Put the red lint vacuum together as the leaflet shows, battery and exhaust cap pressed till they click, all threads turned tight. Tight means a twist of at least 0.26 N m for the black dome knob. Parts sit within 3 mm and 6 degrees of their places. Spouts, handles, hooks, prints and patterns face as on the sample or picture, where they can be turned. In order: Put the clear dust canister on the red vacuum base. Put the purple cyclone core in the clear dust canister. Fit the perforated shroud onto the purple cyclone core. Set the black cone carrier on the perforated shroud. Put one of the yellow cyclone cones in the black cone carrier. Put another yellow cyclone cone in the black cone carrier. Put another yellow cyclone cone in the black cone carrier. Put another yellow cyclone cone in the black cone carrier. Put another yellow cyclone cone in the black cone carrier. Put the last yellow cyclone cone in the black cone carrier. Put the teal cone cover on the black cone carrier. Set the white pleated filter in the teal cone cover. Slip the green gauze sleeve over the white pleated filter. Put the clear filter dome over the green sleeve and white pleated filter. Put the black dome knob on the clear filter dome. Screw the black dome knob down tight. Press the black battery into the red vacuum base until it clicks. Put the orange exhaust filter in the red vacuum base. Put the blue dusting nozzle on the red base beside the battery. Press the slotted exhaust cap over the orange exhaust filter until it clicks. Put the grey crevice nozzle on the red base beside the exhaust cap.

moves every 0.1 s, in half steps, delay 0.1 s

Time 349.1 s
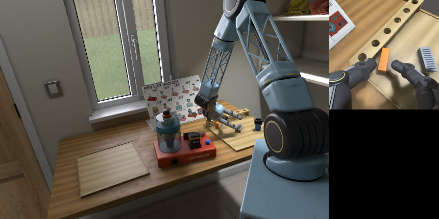C523 R566653553536569563583507445028t500473676i530625657m500525678r470623659e574499476

R500502500
hold
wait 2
R500516504500498500500
R499534509t500502500m500499500r500502498
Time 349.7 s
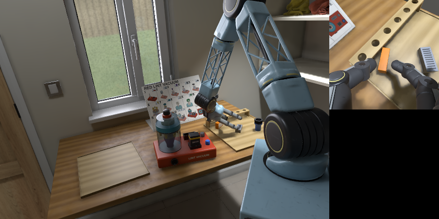C523 R566654553536569563583507445028t500473676i530625657m500525678r470623659e574499476

R499542507500498500500t500505500m500495500
R499536503t500509500m500492500
R499520498t500505500m500496500
Rt500505500m500495500
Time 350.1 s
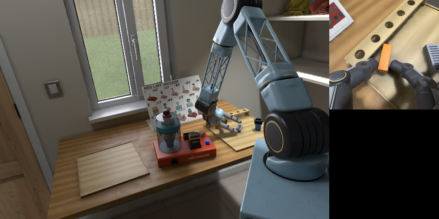C523 R566661554535569563584507446019t500478676i530625657m500520678r470622659e573506482

Rt500502499i500499501m500496499r500502498
Rt500506497i500495504m500489496r500499500
R502502499t500510496i500493506m500484493r500495504
Rt500511496i500492506m500483493r500493506
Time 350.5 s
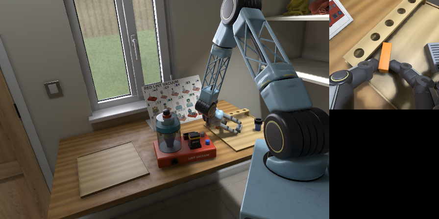C523 R566662554535569563584507446017t500479676i530624658m500519678r470621661e573506482

R499500498t500511496i500492506r500494505
R496500491i500492506r500495503
R493496483i500492505r500495503e501496497
R492480486500502500500i500492505r500497502e502486488
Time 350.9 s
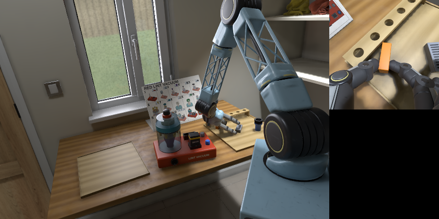C523 R566662553535569563584507446015t500480675i530614665m500518677r470612668e573505482

R496466495501506502500i500492505
R493462499503516501500i500492505r500503498
R492466497500526500500i500492504r500503498
R487472495500534500500i500492504
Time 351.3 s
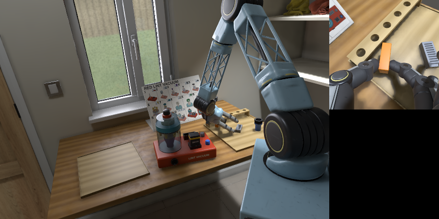C523 R565656551537569562581508442015t500480675i530605671m500518677r470605672e572501478

R487474495500538500500i500493504
R487474495499540498500e479506502
R487476495499540498500e485510506
R489476494500540500500e486512508
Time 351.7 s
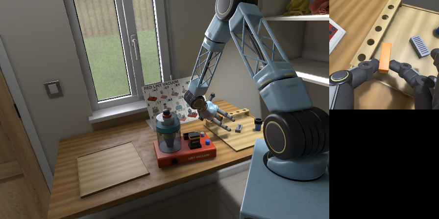C523 R562651549552569550564508423015t500480675i530597675m500518677r470605672e567501477

R488474492500540500500e486512508
R487474495499540498500e487514510
R487476495499540498500e488516512
R487476495500540500500
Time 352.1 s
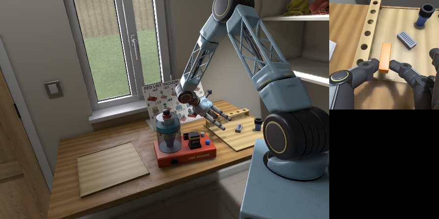C523 R560645547564569533539508408015t500480675i530595676m500518677r470605672e565503478

R490474496500540500500
R491476495499540498500
R491476495499540498500
R491476495500538500500
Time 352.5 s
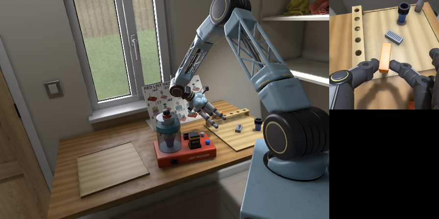C523 R558640545571569511508507401015t500480675i530595676m500518677r470605672e562507481

R491474495500538500500
R491476495499540498500
R490478496499540498500e503522518
R491480495500540500500
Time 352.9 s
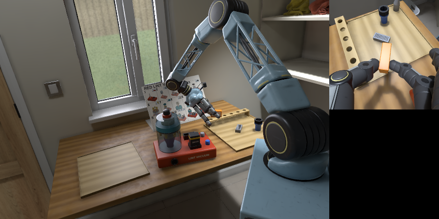C523 R556634544572569490480507402015t500480675i530595676m500518677r470605672e562510484

R493480494500540500500
R493482494500540500500
R491484493499538498500
R492486492499538498500
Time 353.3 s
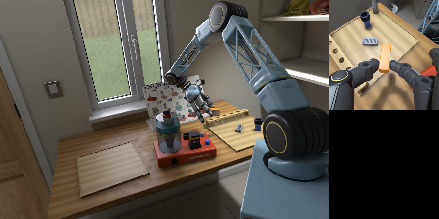C523 R554631542567569473456508411015t500480675i530595676m500518677r470605672e563513486

R491488495500540500500
R493488494500540500500
R495488493498540501500
R492490492498540501500
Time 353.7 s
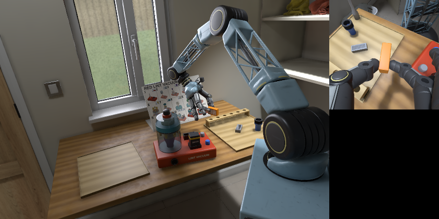C523 R552628541557569456433508426015t500480675i530595676m500518677r470605672e564516489

R493492494500540500500
R494494492500538500500
R494494490498538501500
R492496492498540501500
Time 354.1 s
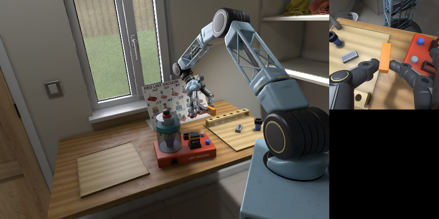C523 R550626538540569440413508451015t500480675i530595676m500518677r470605672e568519491

R495498493500540500500e530506509
R494500492500540500500
R494500490500540500500
R494500490500540500500
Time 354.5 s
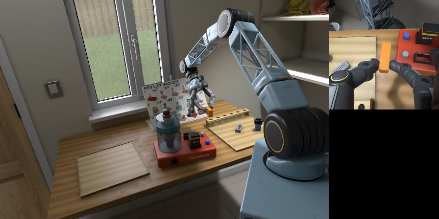C523 R548626536522569431403508478015t500480675i530595676m500518677r470605672e573519492

R494502490499540503500
R496504491499540503500
R494506492500540500500
R494508490500540500500
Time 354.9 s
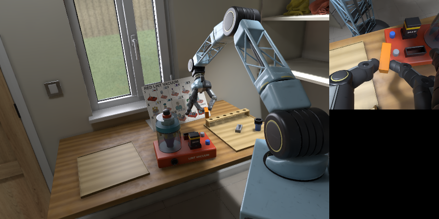C523 R546626535503569428400507502015t500480675i530595676m500518677r470605672e578518492

R494508490501540502500
R495508489501540502500
R494508490500540500500
R494510490500538500500
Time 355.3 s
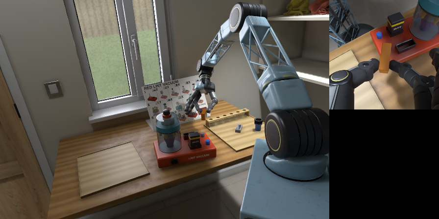C523 R544628533483569430405508531015t500480675i530595676m500518677r470605672e584514490

R495510489500538500500
R495510489501540502500
R493510488501540502500
R493508488500540500500
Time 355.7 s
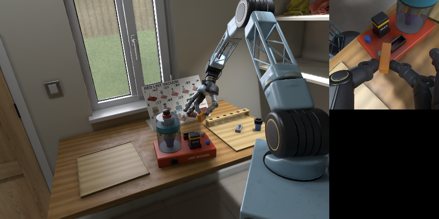C523 R542631531464569437417508556015t500480675i530595676m500518677r470605672e589510486

R493508488500540500500
R495510487500540500500
R495510487501538502500
R492510486501538502500
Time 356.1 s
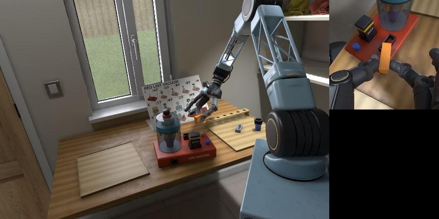C523 R540633528446569452439508579015t500480675i530595676m500518677r470605672e594503480

R492508486500540500500
R495508487500538500500t500510497i500499500m500482493
R495508489502534499500
R496510491500524500500
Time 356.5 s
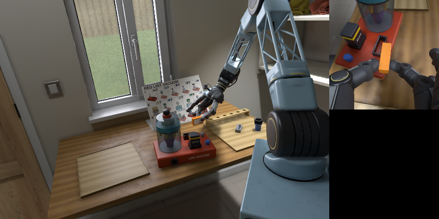C523 R538635526436569466460508591015t500480675i530595676m500518677r470606672e597499476

R496512495500514500500
hold
hold
hold
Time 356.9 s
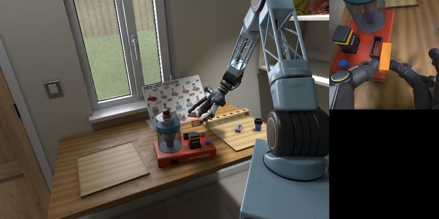C523 R538637525432569474472508596015t500480675i530594676m500518678r470605672e598497474

hold
R485504485
R472506468500502500500
R460508456
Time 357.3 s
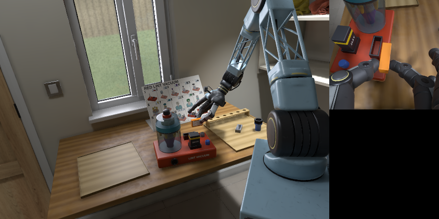C523 R537637524432569474471508596015t500480675i530594676m500518678r470606672e598497474

R459508454500502500500
R462508460
R469508467
R482508482
